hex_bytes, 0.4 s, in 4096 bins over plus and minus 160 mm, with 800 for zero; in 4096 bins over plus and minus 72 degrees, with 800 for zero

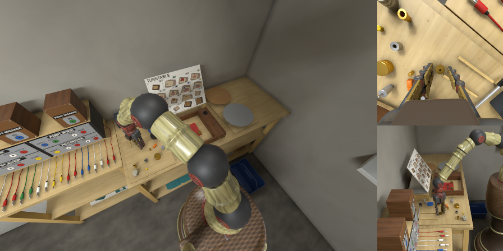R -347 863 470, 0 100 -1, -90 1 44, 41. Base. Camera 899, 0 80 59, 100 -1 0

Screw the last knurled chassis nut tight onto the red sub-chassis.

8077FF7FE800800800DF5800800800
